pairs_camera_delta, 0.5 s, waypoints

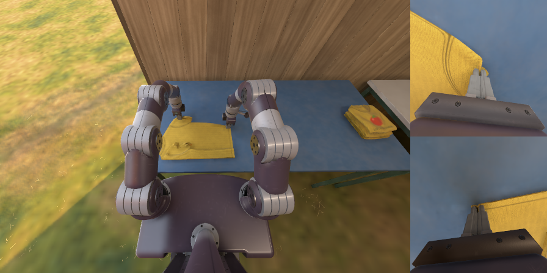R 149 -69 889, 0 50 87, 0 87 -50, 4. L -170 -129 924, 1 49 87, 0 -87 49, 4. Base. Head 0 60. Camera 751, 0 -50 -87

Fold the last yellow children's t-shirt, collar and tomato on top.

R: position x=+0 y=-2 z=-9 rotation rx=-0.6 ry=-0.2 rz=-0.4 grip=-1 | L: position x=-1 y=-6 z=-21 rotation rx=-0.4 ry=-0.1 rz=-0.1 grip=-4 | base forward=+0 left=+0 turn_left=+0.0
